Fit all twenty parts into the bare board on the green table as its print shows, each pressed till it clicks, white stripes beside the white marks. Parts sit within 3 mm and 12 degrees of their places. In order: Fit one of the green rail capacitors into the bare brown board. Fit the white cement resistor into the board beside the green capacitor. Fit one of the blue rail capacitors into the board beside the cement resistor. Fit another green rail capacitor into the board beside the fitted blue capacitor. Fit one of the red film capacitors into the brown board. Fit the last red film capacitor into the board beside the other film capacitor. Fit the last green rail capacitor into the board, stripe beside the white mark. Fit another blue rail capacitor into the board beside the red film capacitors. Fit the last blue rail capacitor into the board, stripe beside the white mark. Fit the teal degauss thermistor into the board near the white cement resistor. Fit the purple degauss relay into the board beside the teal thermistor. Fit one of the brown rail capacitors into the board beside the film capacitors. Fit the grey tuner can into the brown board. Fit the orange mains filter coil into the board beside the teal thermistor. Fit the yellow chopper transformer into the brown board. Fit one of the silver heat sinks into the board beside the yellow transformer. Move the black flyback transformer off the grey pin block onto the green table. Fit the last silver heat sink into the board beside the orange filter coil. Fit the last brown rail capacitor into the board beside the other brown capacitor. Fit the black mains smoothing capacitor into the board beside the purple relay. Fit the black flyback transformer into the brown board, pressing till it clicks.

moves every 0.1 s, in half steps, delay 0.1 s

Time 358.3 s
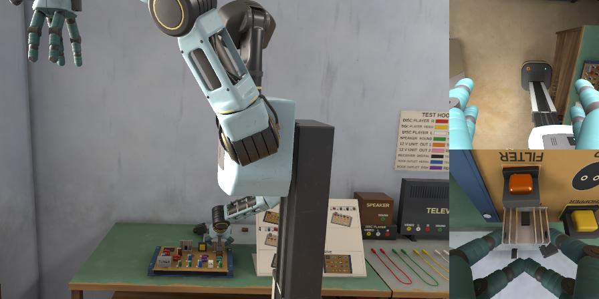C509 R498654615497570572400500497042t518473630i519531631m481505624r481495624e555572547 L416486442500600500495500600112t519566631i519434631m481434631r481566631e481463420

hold
hold
hold
hold
R502508501
R501500498t501531487i500451475m500477483r500523483
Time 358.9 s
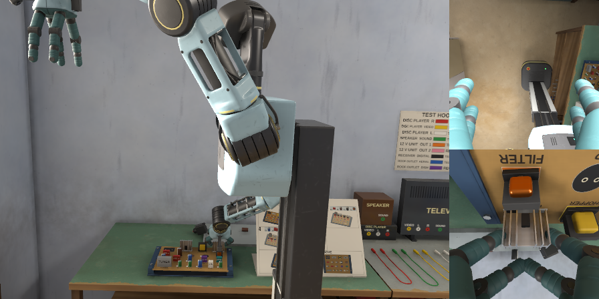C509 R498655615497570571400500497042t518473630i519531631m481505624r481495624e554572547 L416486442500600500495500600112t519566631i519434631m481434631r481566631e481463420

R501498498t500511497i500481496m500491495r500509495
Rt500499500i500501500m500501500r500499500
R501498498t500497500i500503500m500503500r500497500
R501496498t500496500i500505500m500504500r500496500
R503490499t500489501i500510500m500522505r500478505
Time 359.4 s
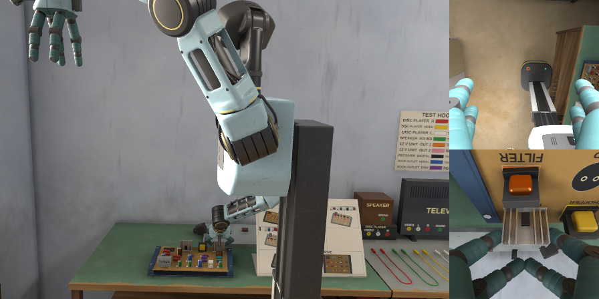C509 R498654615498570571400500497046t518471630i519533631m481507625r481494625e555572546 L416486443500600500495500600112t519566631i519434631m481434631r481566631e481463420

R502482501t500489501i500508500m500524506r500475506
R502470501t501496501i500502500m500522505r500478505
R502460501t501505500i500496500m500510502r500490502
R501448506491500499500t501505500e526476518
R503442511484500499500t500505500i500495500
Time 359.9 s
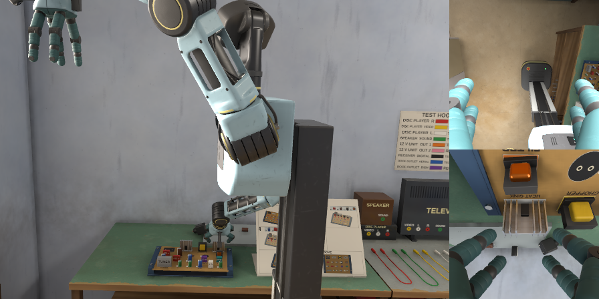C509 R498650615498570571400500497062t519462631i519540631m481531631r481469631e557570546 L416486443500600500495500600112t519566631i519434631m481434631r481566631e481463420

R501444522476500501500t500503500i500495500
R501452529474500500500t500503500i500495500
R500468523479500499500t500504499i500493499m500493499r500507499
Rt500501500i500498500m500501500r500499500
Rm500501500
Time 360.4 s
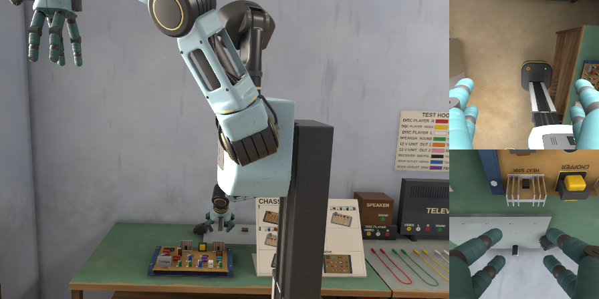C509 R498640619498579561400500497048t519468631i519533631m481531631r481469631e562565554 L416486443500600500495500600112t519566631i519434631m481434631r481566631e481463420

Ri500501500r500497500
hold
hold
R501498503
R494492517503498499500e493506503
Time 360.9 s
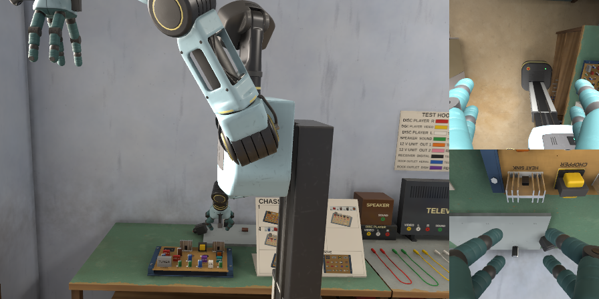C509 R498639619499581559400501497048t519468631i519532631m481531631r481468631e562565556 L416486443500600500495500600112t519566631i519434631m481434631r481566631e481463420

R484480542509494496500e482520506
R471464574516492493500e466538510
R461444605521492489500e448556512
R459422632524492484500e426568518
R466404651524496480500e405578521
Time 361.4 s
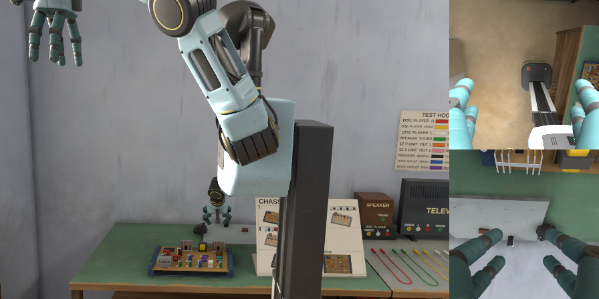C509 R494634629499577564400504494048t519468631i519532631m481531631r481468631e558569557 L416486443500600500495500600112t519566631i519434631m481434631r481566631e481463420

R483390657519500477500e385580523
R511388650512506477500e366578523
R538396634501510479500e350568523
R565414615492512486500e337556524
R593438597487516494500e329540526
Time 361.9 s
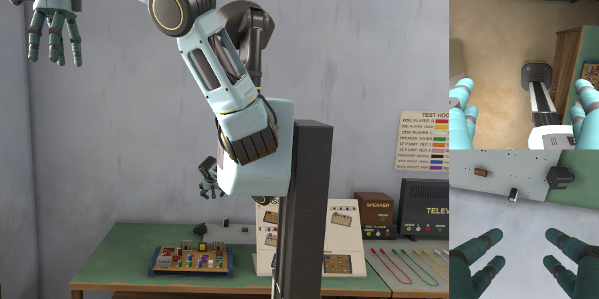C509 R490616657508569572402518494048t519468631i519532631m481531631r481468631e535585562 L416486443500600500495500600112t519566631i519434631m481434631r481566631e481463420

R615472576486518503500e328522531
R624514546482520510500e333504531
R615556512478520517500e342488527
R589592477473516521500e355474526
R555614452470512522500e373468520
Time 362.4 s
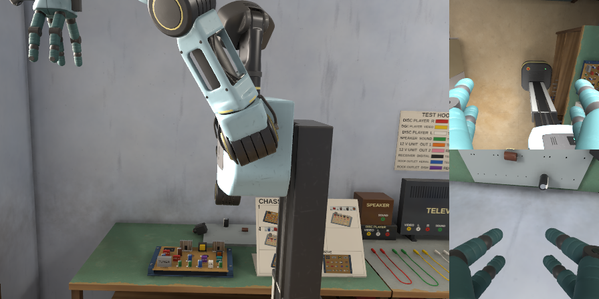C509 R509608675515576564402518502048t519468631i519532631m481531631r481468631e502589568 L416486443500600500495500600112t519566631i519434631m481434631r481566631e482463420

R523620439470506522500e392464518
R499608436473502521500e414466513
R487586445480500518500e437472511
R486556461e459482505
R492528479494500506500
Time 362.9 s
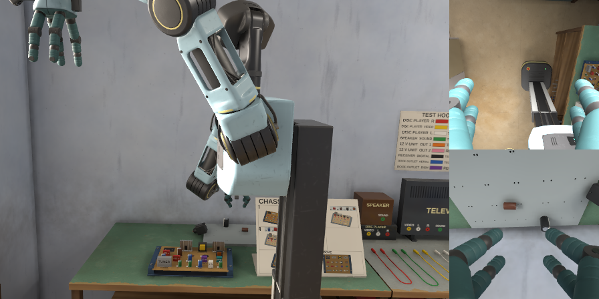C509 R518630666506588547400504505048t519468631i519532631m481531631r481468631e482583571 L415486443500600500495500600112t519566631i519434631m481434631r481566631e482463420

R497510489496502502500
R500502496
hold
hold
hold
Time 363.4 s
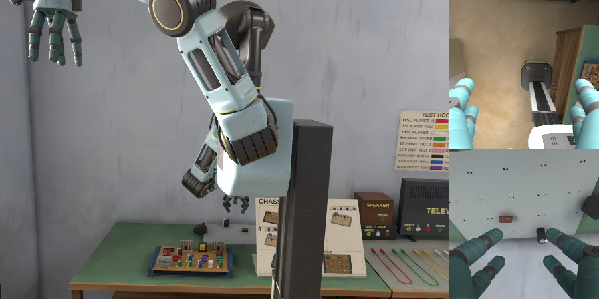C509 R516635662503590543400500506048t519468631i519532631m481531631r481468631e479582571 L416486443500600500495500600112t519566631i519434631m481434631r481566631e482463420

R503504499 L504506498
R503518499e500518500 L504520498e500518500
R503536499e500536500 L504536498e500536500
R501550498e500552500 L504550498e498552499
R501552498e498556499 L502552497e497556501
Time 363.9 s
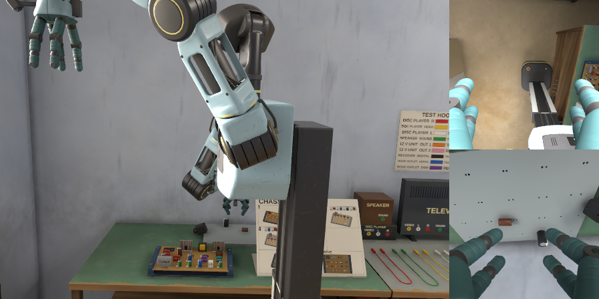C509 R516639662503590543400500506048t519468631i519532631m481531631r481468631e479584571 L416490443500600500495500600112t519566631i519434631m481434631r481566631e482465420

R501542498e498548499 L502544497e498550503
hold
hold
hold
hold
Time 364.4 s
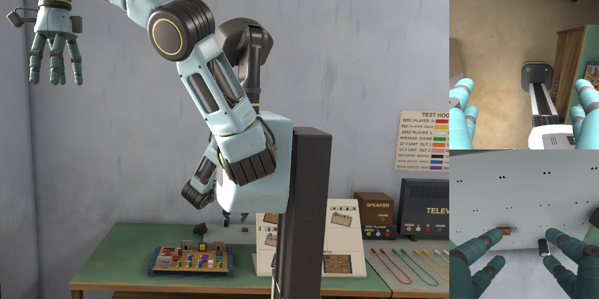C509 R516645662503590543400500506048t519468631i519532631m481531631r481468631e479592571 L416497443500600500495500600112t519566631i519434631m481434631r481566631e482474420

hold
hold
R510506513
R522514530497498501500
R539526552
R549536565494500501500
